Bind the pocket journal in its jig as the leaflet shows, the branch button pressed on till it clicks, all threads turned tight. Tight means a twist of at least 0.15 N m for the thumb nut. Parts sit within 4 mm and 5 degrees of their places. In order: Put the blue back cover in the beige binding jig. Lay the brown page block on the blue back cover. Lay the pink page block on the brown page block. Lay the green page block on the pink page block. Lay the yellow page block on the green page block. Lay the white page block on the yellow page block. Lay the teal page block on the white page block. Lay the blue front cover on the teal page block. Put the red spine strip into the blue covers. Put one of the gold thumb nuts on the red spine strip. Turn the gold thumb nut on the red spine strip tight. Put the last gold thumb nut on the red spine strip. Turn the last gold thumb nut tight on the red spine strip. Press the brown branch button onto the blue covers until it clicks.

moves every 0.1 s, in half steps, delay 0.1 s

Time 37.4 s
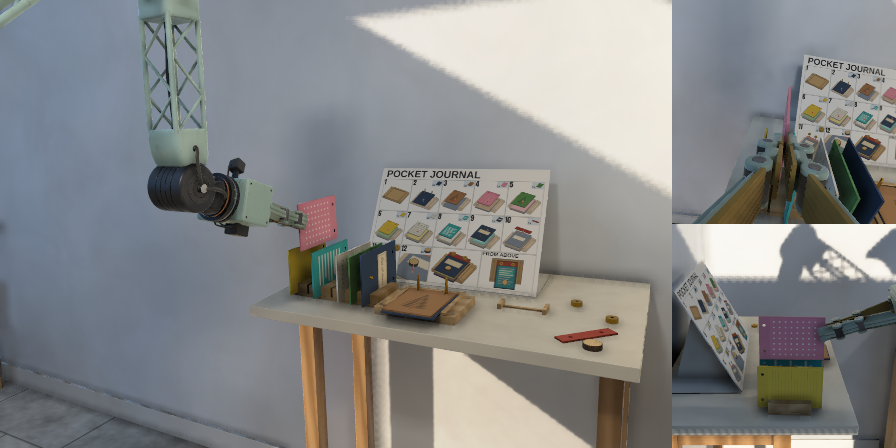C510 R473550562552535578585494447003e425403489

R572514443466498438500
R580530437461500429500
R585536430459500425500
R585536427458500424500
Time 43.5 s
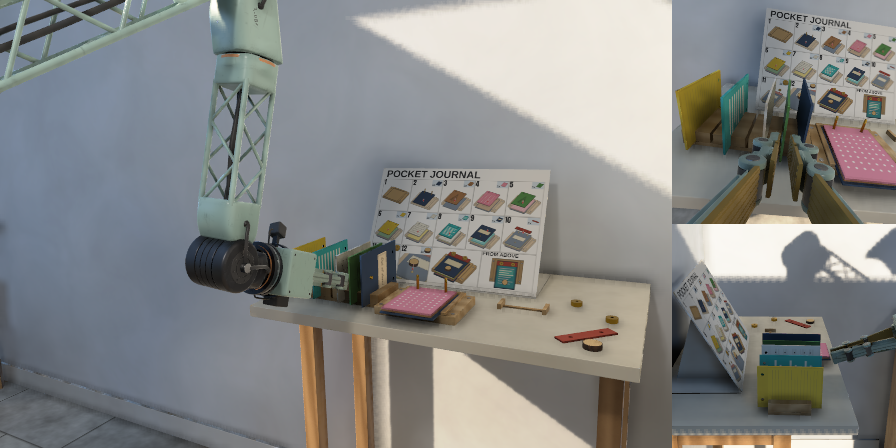C510 R492579537551534579584500446013e462433483

R517500528
R524502540
R526500543
R523500535
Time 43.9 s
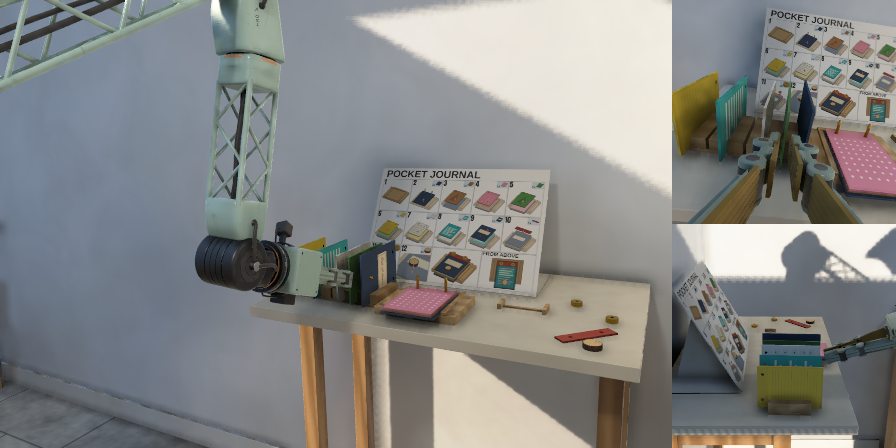C510 R495579542550534580585500447013e462433483

R515498522
hold
R501500502
hold
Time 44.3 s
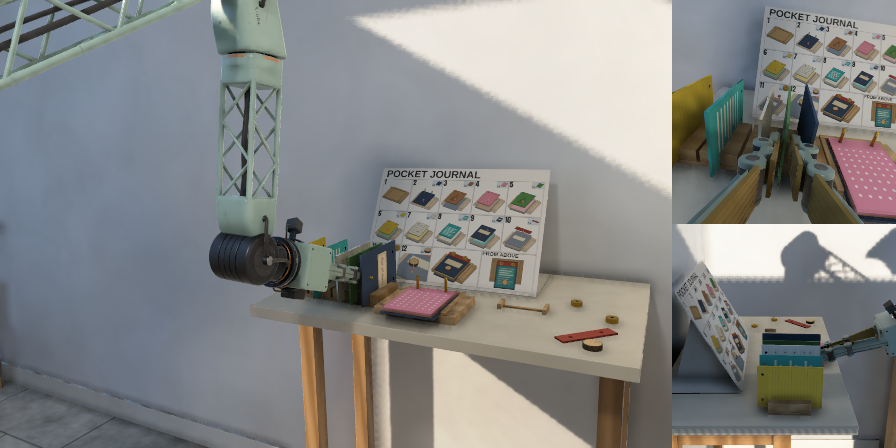C510 R499579547550534580585500447013e460432484

hold
hold
R500500500500500500487
hold
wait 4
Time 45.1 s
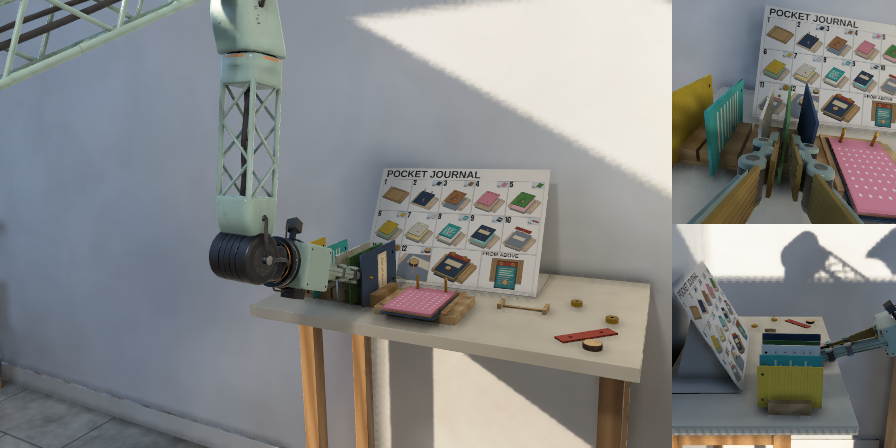C510 R499579547550534580585500447010e460432484

hold
hold
R500498500
R500490500
R500474500
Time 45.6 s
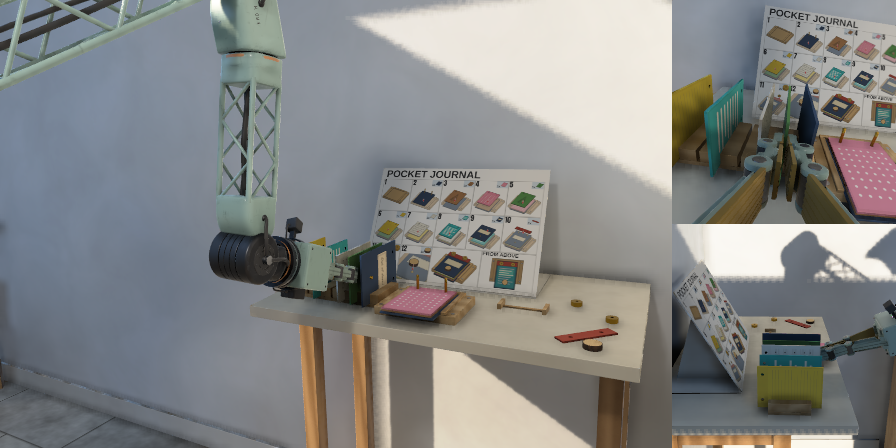C510 R499578547550534580585500447003e460431484

R499444498
R499416498
R500394500
R503388500499500498500
